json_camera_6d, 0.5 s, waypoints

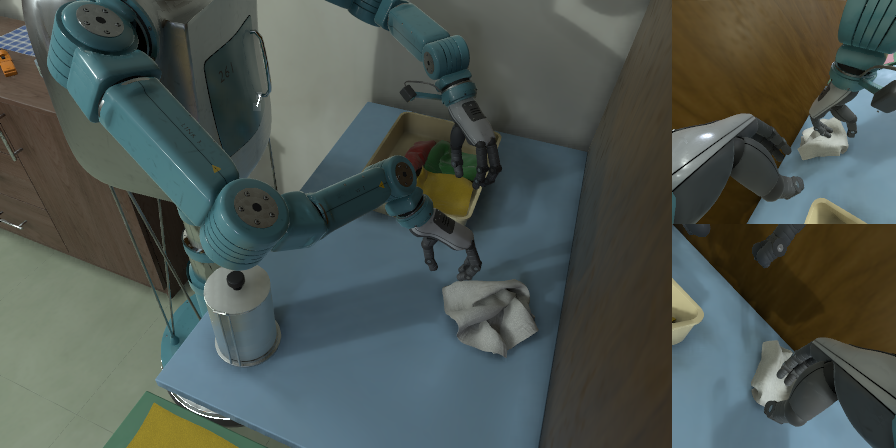R 205 79 944, 8 73 67, 94 16 -29, 36, tips 15 21 124, 21 72 125, 4 72 125. L 249 -89 966, 4 85 52, -51 -43 74, 36, tips 15 -21 124, 21 -72 126, 4 -73 126. Base. Camera 1582, 0 -72 -70
{"right": {"position": [0.205, 0.079, 0.944], "rotation": [0.325, -0.659, 0.678, 0.942, 0.163, -0.293], "gripper": 0.036, "thumb": [0.015, 0.021, 0.124], "index": [0.021, 0.072, 0.125], "middle": [0.004, 0.072, 0.125]}, "left": {"position": [0.249, -0.089, 0.966], "rotation": [-0.857, 0.295, -0.423, -0.514, -0.430, 0.742], "gripper": 0.036, "thumb": [0.015, -0.021, 0.124], "index": [0.021, -0.072, 0.126], "middle": [0.004, -0.073, 0.126]}, "base": [0.000, 0.000, 0.000]}

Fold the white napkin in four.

{"right": {"position": [0.220, 0.079, 0.948], "rotation": [-0.225, -0.581, 0.782, 0.967, -0.232, 0.105], "gripper": 0.036, "thumb": [0.015, 0.021, 0.124], "index": [0.021, 0.072, 0.125], "middle": [0.004, 0.072, 0.125]}, "left": {"position": [0.249, -0.089, 0.966], "rotation": [-0.857, 0.295, -0.423, -0.514, -0.430, 0.742], "gripper": 0.036, "thumb": [0.015, -0.022, 0.124], "index": [0.021, -0.072, 0.126], "middle": [0.004, -0.073, 0.126]}, "base": [0.000, 0.000, 0.000]}
